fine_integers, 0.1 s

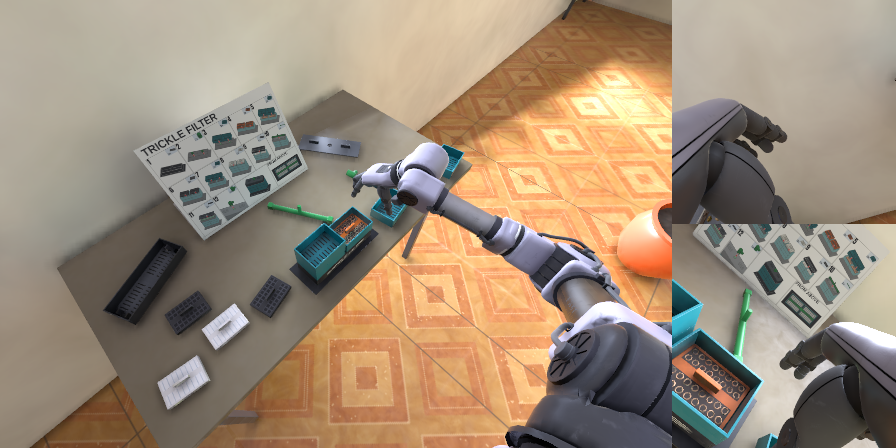R 483 -476 919, 0 0 -100, 100 10 0, 95, tips 15 -8 124, 26 102 126, 5 102 125, -11 40 66, -27 37 59. L 502 408 1070, 29 21 -93, -91 -25 -34, 96, tips 15 12 123, 26 -105 124, 5 -106 125, -16 -106 122, -40 -102 103. Base. Head -46 57. Camera 208 -50 1577, 38 -39 -84, -72 -70 0
48273,-47602,91892,21073,23279,-49,9510,1472,-828,12420,2553,10165,12556,500,10198,12501,-1126,3959,6612,-2697,3720,5908,50154,40798,106991,-22387,16629,-1554,9600,1504,1198,12309,2592,-10544,12443,500,-10620,12530,-1612,-10633,12168,-3972,-10202,10318,0,0,0,-8008,10004

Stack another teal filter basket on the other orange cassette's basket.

47789,-52924,90302,20760,23552,-44,9515,1462,-883,12437,2562,10103,12559,500,10214,12501,-1147,3959,6541,-2716,3726,5868,50175,40875,107012,-22378,16610,-1531,9600,1501,1195,12309,2592,-10540,12445,500,-10617,12531,-1612,-10633,12168,-3972,-10201,10319,2,-5,-1,-8002,10005
